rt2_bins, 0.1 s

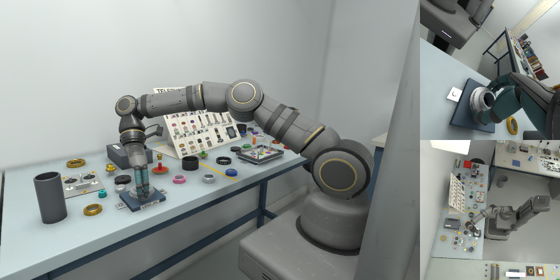R 418 294 33, 0 0 -100, -94 35 0, 51, tips 13 8 105, 20 71 105, 5 72 105. Base. Camera -101 502 314, 74 -62 -27, -64 -77 2

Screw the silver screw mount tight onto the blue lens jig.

0 128 129 128 128 128 101 142 128 128 128 128 128 128 128 128 128 128 128 128
